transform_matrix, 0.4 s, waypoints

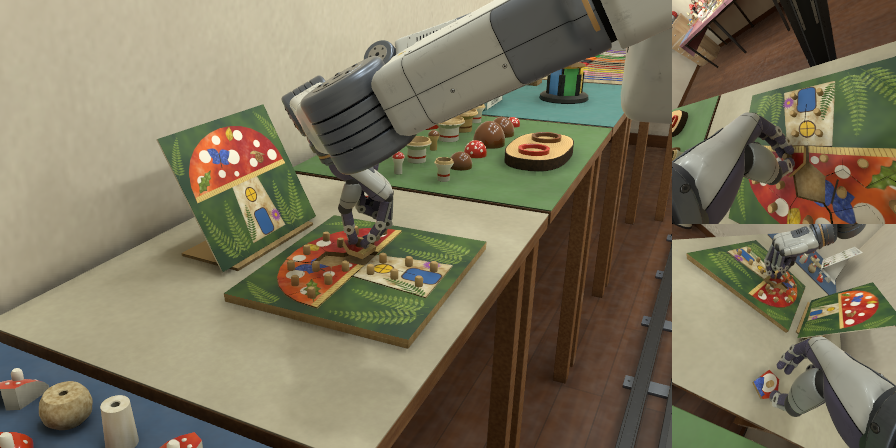R 610 -331 58, 0 0 -100, 6 100 0, 33, tips 15 22 124, 24 71 126, 6 71 125, -10 40 66, -22 39 59. L 492 -26 49, 15 9 -98, 86 47 17, 4, tips 15 -36 124, 23 -54 125, 6 -57 125, -10 -41 61, -22 -40 55. Base. Camera 82 882 483, 41 -83 -38, -90 -44 -2
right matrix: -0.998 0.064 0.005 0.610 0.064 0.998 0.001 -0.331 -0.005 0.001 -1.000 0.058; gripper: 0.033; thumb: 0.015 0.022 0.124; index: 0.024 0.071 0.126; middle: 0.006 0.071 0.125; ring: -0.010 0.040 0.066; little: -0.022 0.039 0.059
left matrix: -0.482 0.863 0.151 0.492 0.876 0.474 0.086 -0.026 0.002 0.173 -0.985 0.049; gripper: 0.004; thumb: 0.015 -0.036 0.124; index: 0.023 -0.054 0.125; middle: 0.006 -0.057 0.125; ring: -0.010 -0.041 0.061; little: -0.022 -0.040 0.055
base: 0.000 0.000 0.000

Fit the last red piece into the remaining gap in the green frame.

right matrix: -0.998 0.062 0.005 0.610 0.062 0.998 0.000 -0.332 -0.005 0.000 -1.000 0.037; gripper: 0.023; thumb: 0.015 0.027 0.124; index: 0.024 0.065 0.126; middle: 0.006 0.066 0.125; little: -0.021 0.039 0.059
left matrix: -0.443 0.887 0.127 0.494 0.896 0.437 0.076 -0.023 0.012 0.148 -0.989 0.047; gripper: 0.000; thumb: 0.015 -0.040 0.124; index: 0.023 -0.054 0.124; middle: 0.006 -0.054 0.124; little: -0.021 -0.040 0.055
